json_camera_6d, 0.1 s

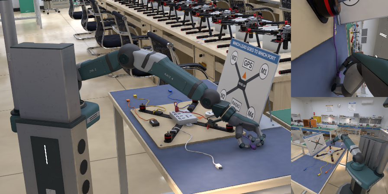R 387 183 1686, 21 90 -38, 97 -15 18, 12, tips 17 28 106, 17 67 108, 6 43 74. Base. Camera 705, -6 -95 -30
{"arm": {"position": [0.387, 0.183, 1.686], "rotation": [-0.107, 0.410, 0.906, 0.973, -0.145, 0.181], "gripper": 0.012, "thumb": [0.017, 0.028, 0.106], "index": [0.017, 0.067, 0.108], "middle": [0.006, 0.043, 0.074]}, "base": [0.000, 0.000, 0.000]}

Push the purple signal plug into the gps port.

{"arm": {"position": [0.388, 0.187, 1.688], "rotation": [-0.111, 0.408, 0.906, 0.972, -0.144, 0.183], "gripper": 0.006, "thumb": [0.018, 0.032, 0.107], "index": [0.018, 0.062, 0.108], "middle": [0.006, 0.043, 0.073]}, "base": [0.000, 0.000, 0.000]}
